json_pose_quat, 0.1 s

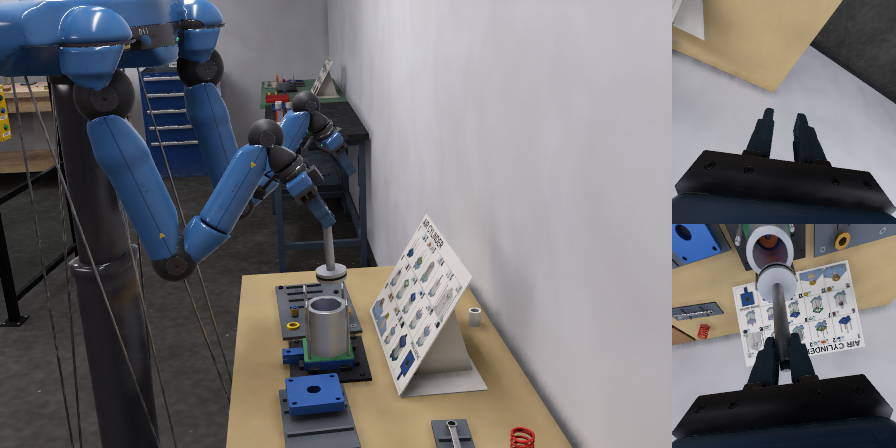R 454 -8 349, 51 19 -84, -33 94 1, 19. L 381 469 336, 40 33 -85, -64 77 0, 28. Base. Camera 870 -1439 843, -25 91 -32, 97 26 -3
{"right": {"position": [0.454, -0.008, 0.349], "rotation": [0.278, -0.161, 0.946, 0.054], "gripper": 0.019}, "left": {"position": [0.381, 0.469, 0.336], "rotation": [0.254, -0.328, 0.905, 0.091], "gripper": 0.028}, "base": [0.000, 0.000, 0.000]}

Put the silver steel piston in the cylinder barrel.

{"right": {"position": [0.453, -0.007, 0.321], "rotation": [0.258, -0.168, 0.950, 0.046], "gripper": 0.000}, "left": {"position": [0.380, 0.469, 0.336]}}
